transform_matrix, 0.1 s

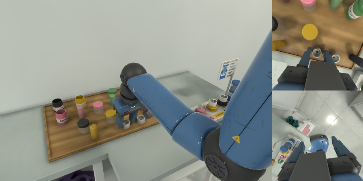R 637 -213 205, 0 0 -100, -17 -99 0, 94. L 415 472 31, 20 15 -97, 61 -79 0, 45. Base. Camera -103 397 475, 86 6 -51, 8 -100 1
right matrix: 0.985 -0.170 0.002 0.637 -0.170 -0.985 0.000 -0.213 0.002 0.000 -1.000 0.205; gripper: 0.094
left matrix: 0.770 0.607 0.197 0.415 0.587 -0.795 0.152 0.472 0.249 -0.001 -0.969 0.031; gripper: 0.045
base: 0.000 0.000 0.000

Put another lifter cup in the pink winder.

left matrix: 0.770 0.607 0.198 0.415 0.587 -0.795 0.153 0.472 0.250 -0.001 -0.968 0.030
